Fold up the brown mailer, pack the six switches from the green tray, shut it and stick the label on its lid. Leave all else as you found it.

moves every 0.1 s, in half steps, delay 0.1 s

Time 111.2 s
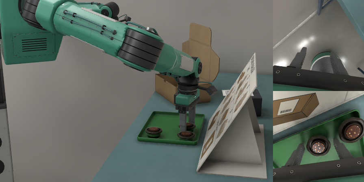C516 R544638618500600500455500411074e503552541 L479610784516598509547500412061e386557819

hold
hold
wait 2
R498462499
R499428502
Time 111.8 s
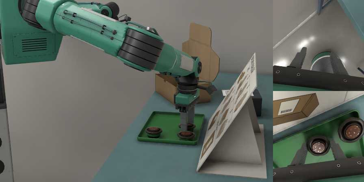C516 R544638618500600500455500411056e504552541 L479610784516598509547500412061e386557819

R498418519
R494426539
R495446567
R495468590
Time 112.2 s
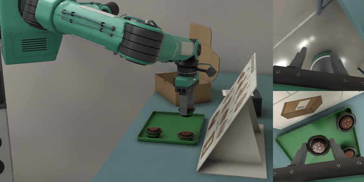C516 R544622623501600500455500411056e505547541 L479610784516598509547500412061e386557819

R494480600e553504578
R491482601
R491482601503500500500
R492482601
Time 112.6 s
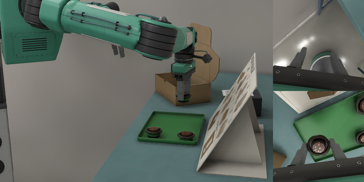C516 R543616644500600499455499411056e515548556 L479610784516598509547500412061e386557819

R491482598
R492484601
R494484600
R494484600
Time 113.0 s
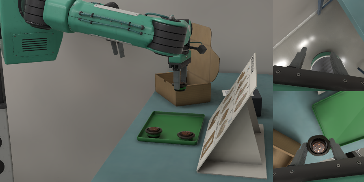C516 R542613667500600500455500411056e523550576 L479610784516598509547500412061e386557819

R493488599
R491492598
R493494599
R494498600
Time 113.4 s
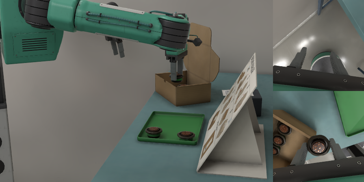C516 R541611689500600500455500411056e527550597 L479610784516598509547500412061e386557819

R493502599
R493506599
R493508599
R494508597
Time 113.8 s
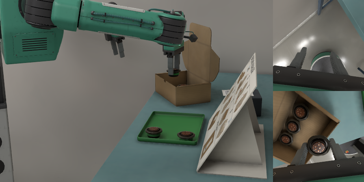C516 R539612712500600500455500411056e526551620 L479610784516598509547500412061e386557819

R494506597
R493506592
R496502556
hold
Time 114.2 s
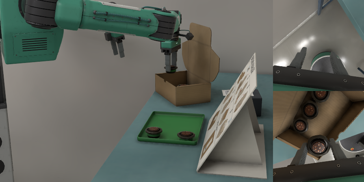C516 R538614734500600500455500411056e519551643 L479610784516598509547500412061e386557819

R502498494
hold
hold
hold
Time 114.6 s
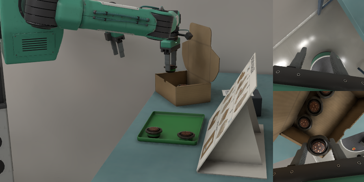C516 R538614736500600500455501411056e518551645 L479610784516598509547500412061e386557819

R497530498500498500500
R497562495
R497576495
R497570498500500500500
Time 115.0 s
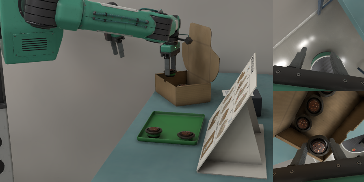C516 R538621736500600500456500410056e517555646 L479610784516598509547500412061e386557819

R495560496
R497548498
R500532497
R497518498500498500510
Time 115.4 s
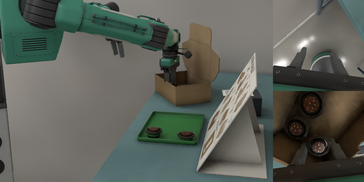C516 R538635736500600500456500410056e514562648 L479610784516598509547500412061e386557819

R498508496500498500508
hold
hold
hold
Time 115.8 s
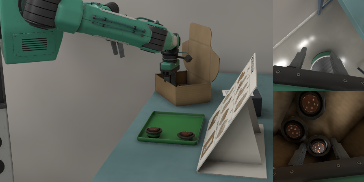C516 R538638736500600500457500410064e513563649 L479610784516598509547500412061e386557819

R498496499
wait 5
R498496496
hold
R498498496
R498498496
hold
R498490496
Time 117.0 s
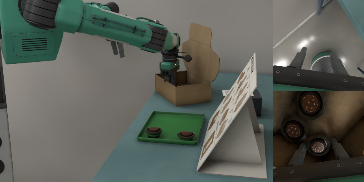C516 R538638736500600500457500410064e513563648 L479610784516598509547500412061e386557819

R498454496
R500416497
R499402494
R497404488
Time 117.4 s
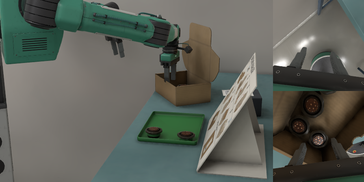C516 R538626736500600500457500410064e516558646 L479610784516598509547500412061e386557819

R492424458
R486450425
R483474402
R481490393500502503503
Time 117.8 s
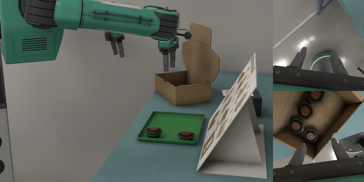C516 R536612728500600500457500410064e523550635 L479610784516598508547500412061e386557819

R479496389
R479496389
R479500389
R478504390
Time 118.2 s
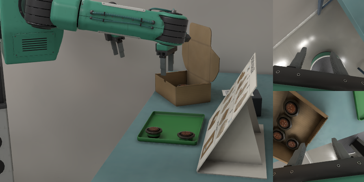C516 R532610704500600500456500410067e527550611 L479610784516598508547500412061e386557819

R480506390
R480508390500500500503
R480512390
R478516390
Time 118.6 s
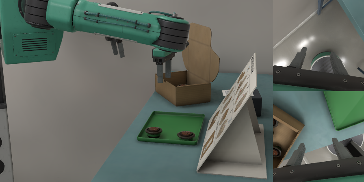C516 R528611681500600501456501410070e526550588 L479610784516598508547500412061e386557819

R479516391
R481516393
R481516393
R481516393499500502503
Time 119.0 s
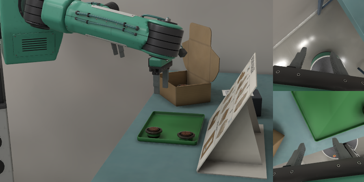C516 R524615657500600501456501410070e519550564 L479610784516598508547500412061e386557819

R479516394
R479516394
R481514393500502500500
R481516393
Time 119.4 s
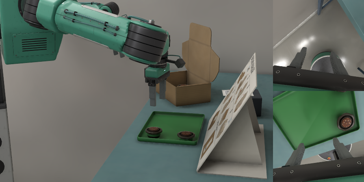C516 R519619634500600501456500410073e506548543 L479610784516598509547500412061e386557819

R479516394
R480514403
R488508442
R495502481
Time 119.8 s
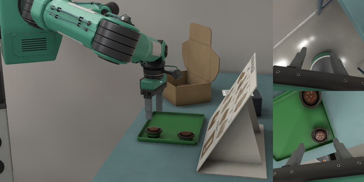C516 R515622609500600501455501411073e489543525 L479610784516598509547500412061e386557819

hold
hold
hold
hold
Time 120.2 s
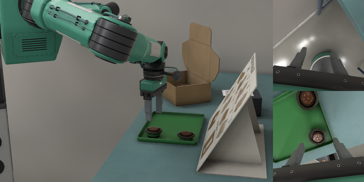C516 R515623608500600500455500411073e487542523 L479610784516598509547500412061e386557819

hold
hold
R499500502
hold
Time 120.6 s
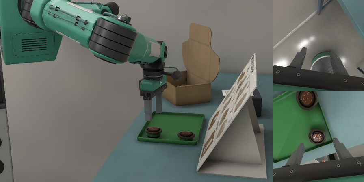C516 R515623608500600500455500411073e487542523 L479610784516598509547500412061e386557819

hold
hold
R497522500
R498548503
R498556503
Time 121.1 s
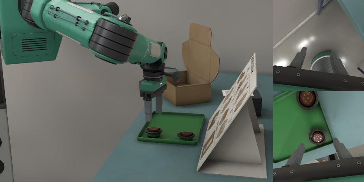C516 R515623609500600500455500411073e487543524 L479610784516598509547500412061e386557819

R498550503498498499500e518516517
R496540502
R497526500
R497512500
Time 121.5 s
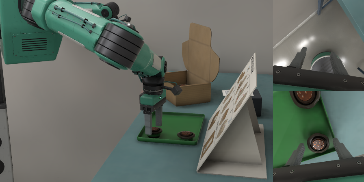C516 R515636609500600500456500410073e490547527 L479610784516598509547500412061e386557819

hold
R498498499
R498498499500500500471
hold
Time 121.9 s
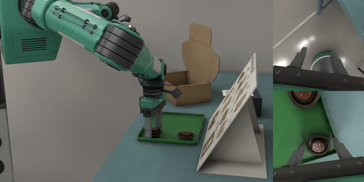C516 R515638609500600500456500410073e491548527 L479610784516598509547500412061e386557819

hold
hold
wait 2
R498460499
R500422503
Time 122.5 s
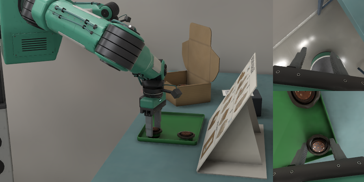C516 R515638609500600500456500410056e491548527 L479610784516598509547500412061e386557819

R504414524
R510426549
R519450576
R524470596e578512575
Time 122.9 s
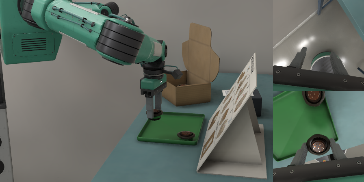C516 R515623613500600500456500410056e492544528 L479610784516598509547500412061e386557819

R525480604
R525480604
R523480603
R525480604
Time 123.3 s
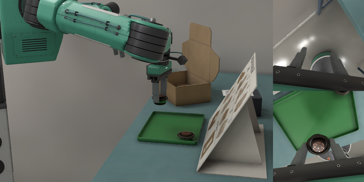C516 R522616637500600499456499410056e509548546 L479610784516598509547500412061e386557819

R525482604
R525482604e546502600
R525486604e540498604
R525490604
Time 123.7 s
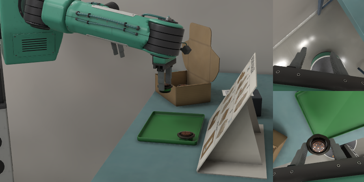C516 R528612660500600499456499410056e521549569 L479610784516598509547500412061e386557819

R525492604
R525496604
R525502604
R526506602
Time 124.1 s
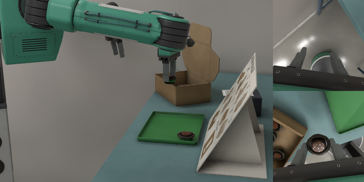C516 R534611684499600499456499410056e527550592 L479610784516598509547500412061e386557819

R526508602504502498500
R524508601
R526508602501500498500
R525508594
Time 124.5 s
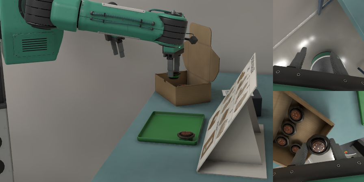C516 R540613708499600500455500411056e527551616 L479610784516598509547500412061e386557819

R515504555
R504500514
R502498494
hold
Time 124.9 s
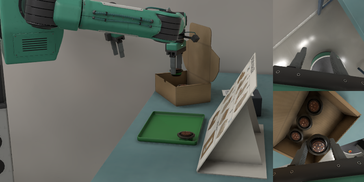C516 R543614722500600500456500410056e524551630 L479610784516598508547500412061e386557819

R500504497
R497532500
R497560498
R498572496
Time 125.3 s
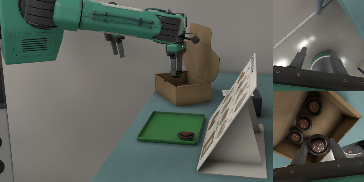C516 R543617721500600500456500410056e524553631 L479610784516598509547500412061e386557819

R498570496
R497562495
R498548496501498498500
R498532499
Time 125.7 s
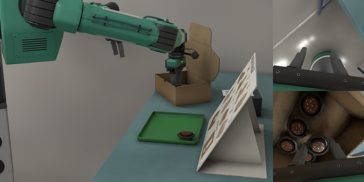C516 R543631721500600500456500410056e521560632 L479610784516598509547500412061e386557819

R498520499500500500510
R497508498500500500508
R498500496
hold
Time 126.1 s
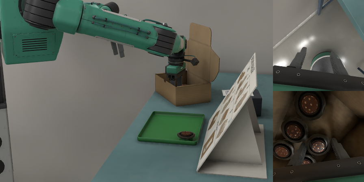C516 R543638721500600500456500410065e520563633 L479610784516598509547500412061e386557819

hold
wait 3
R500496497
hold
hold
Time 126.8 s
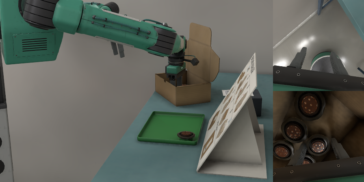C516 R543638721500600500456500410064e520563633 L479610784516598509547500412061e386557819

hold
R498458496
R498418496
R500402497
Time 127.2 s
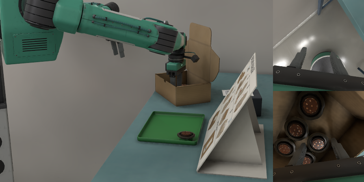C516 R543635721500600500456500410064e521561632 L479610784516598508547500412061e386557819

R499406492
R499422466
R498446435
R498468409
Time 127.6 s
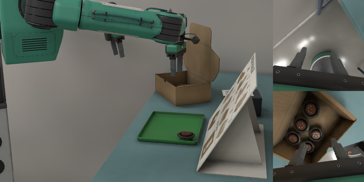C516 R543614716501600500456500410064e525551627 L479610784516598508547500412061e386557819

R500486398500502503503
R498496393
R497496395500500500500
R496498392
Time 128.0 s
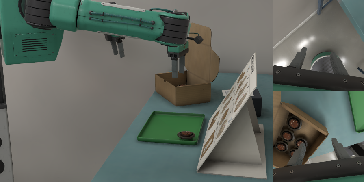C516 R543611697500600501456501410067e528549605 L479610784516598509547500412061e386557819

R496500392
R498504393499500502500
R498506393
R497510395499500502503
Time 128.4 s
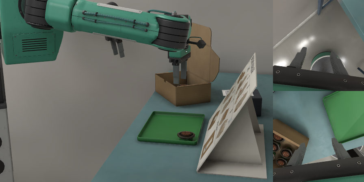C516 R543611671500600501456501410067e525548583 L479610784516598508547500412061e386557819

R498512396
R498516396
R498516396
R498516396
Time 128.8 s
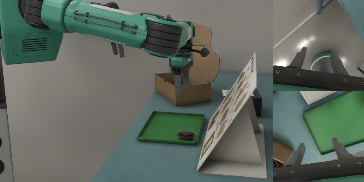C516 R542614651500600500456500410070e518548562 L479610784516598508547500412061e386557819

R497516398
R497516398500500500503
R498516396
R497516398
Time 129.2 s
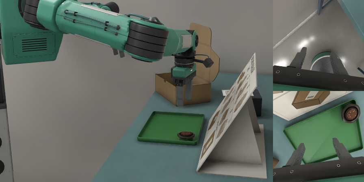C516 R542618626500600501456501410073e507547544 L479610784516598509547500412061e386557819

R497514398
R497516398
R498514406
R498508445
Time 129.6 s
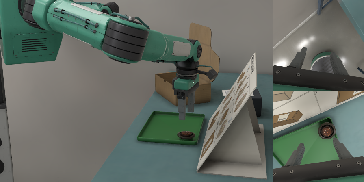C516 R542622603500600501456501410073e494544529 L479610784516598509547500412061e386557819

R497502482
hold
hold
hold
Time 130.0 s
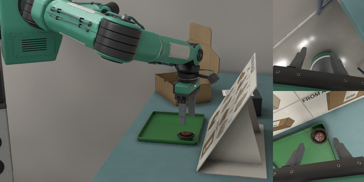C516 R541623599500600501456501410073e490543525 L479610784516598509547500412061e386557819

R498498499
hold
R499498502
hold
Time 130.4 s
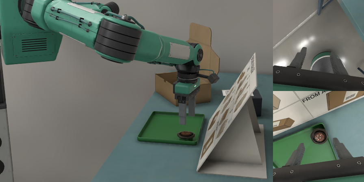C516 R542623599500600501456500410073e490543525 L479610784516598509547500412061e386557819

hold
hold
R497524498
R495548496e511510512
